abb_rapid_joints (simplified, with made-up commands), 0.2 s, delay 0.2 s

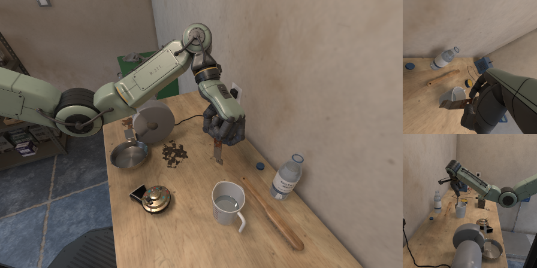R joints 48 46 73 -46 -109 38, 399 -573 1145, -33 10 -94, -37 -93 3, 10, tips 22 35 129, 24 74 131, 8 54 78, -13 51 69. Torso joints 777. Camera 50 -651 1513, 68 25 -69, 35 -94 0
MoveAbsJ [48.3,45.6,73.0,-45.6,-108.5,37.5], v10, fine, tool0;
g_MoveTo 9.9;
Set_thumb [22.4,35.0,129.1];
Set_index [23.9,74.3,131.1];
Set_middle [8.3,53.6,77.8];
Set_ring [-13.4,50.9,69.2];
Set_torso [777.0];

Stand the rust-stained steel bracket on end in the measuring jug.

MoveAbsJ [54.4,45.9,80.8,-43.6,-107.9,24.9], v300, fine, tool0;
g_MoveTo 0.0;
Set_thumb [21.8,38.0,127.1];
Set_index [24.9,68.3,128.1];
Set_middle [8.3,53.6,77.7];
Set_ring [-13.4,50.9,69.1];
